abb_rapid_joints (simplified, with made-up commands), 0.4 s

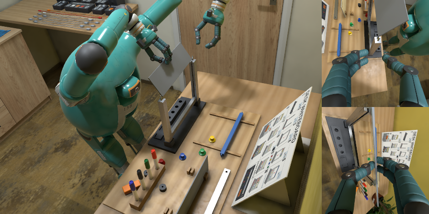R joints 150 47 -69 122 100 -95 107, 355 17 354, 62 7 -78, 78 3 63, 0, tips 0 -8 145, 12 7 146, -12 7 146. L joints 139 90 -101 94 -28 90 -150, 422 229 322, -20 -59 -78, -98 11 16, 32, tips 0 25 145, 12 -24 146, -12 -24 147. Torso joints 431. Base. Camera 901 -824 980, -45 61 -65, 86 48 -14
T_ROB_R: MoveAbsJ [149.9,47.1,-69.1,121.8,99.6,-95.3,106.6], v10, fine, tool0;
T_ROB_R: g_MoveTo 0.0;
T_ROB_R: Set_thumb [0.0,-7.7,145.0];
T_ROB_R: Set_index [11.5,7.3,146.2];
T_ROB_R: Set_middle [-11.5,7.1,146.1];
T_ROB_L: MoveAbsJ [139.0,90.3,-100.7,93.7,-27.7,90.1,-149.7], v10, fine, tool0;
T_ROB_L: g_MoveTo 31.5;
T_ROB_L: Set_thumb [0.0,24.6,145.4];
T_ROB_L: Set_index [11.5,-23.9,146.4];
T_ROB_L: Set_middle [-11.5,-24.2,146.8];
Set_torso [430.7];
Set_base [0.0,0.0,0.0];

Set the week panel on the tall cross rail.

T_ROB_R: MoveAbsJ [150.8,45.7,-71.0,121.7,99.8,-95.1,107.5], v30, fine, tool0;
T_ROB_R: g_MoveTo 0.5;
T_ROB_R: Set_thumb [0.0,14.9,132.6];
T_ROB_R: Set_index [11.5,-13.1,135.4];
T_ROB_R: Set_middle [-11.5,-13.5,135.3];
T_ROB_L: MoveAbsJ [138.9,90.3,-100.8,93.7,-27.7,90.0,-149.7], v10, fine, tool0;
T_ROB_L: g_MoveTo 32.2;
T_ROB_L: Set_thumb [0.0,24.8,145.5];
T_ROB_L: Set_index [11.5,-23.8,146.5];
T_ROB_L: Set_middle [-11.5,-23.7,146.4];
Set_base [-0.1,-0.2,0.0];
